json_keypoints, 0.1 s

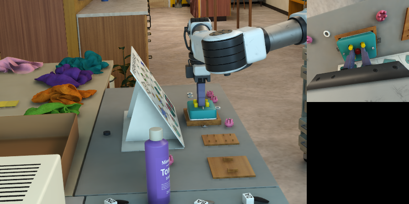R 522 -290 59, 0 0 -100, 23 97 0, 20. Base. Camera 1008 1079 497, -23 -93 -29, -97 25 -4
{"arm": {"points": [522.7, -290.4, 178.8, 517.7, -309.8, 58.8, 526.8, -271.0, 58.8]}, "base": [0.0, 0.0, 0.000]}

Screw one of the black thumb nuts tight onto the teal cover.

{"arm": {"points": [526.0, -283.1, 197.8, 521.5, -302.6, 77.8, 529.6, -263.6, 77.8]}, "base": [-0.1, -0.2, 0.000]}
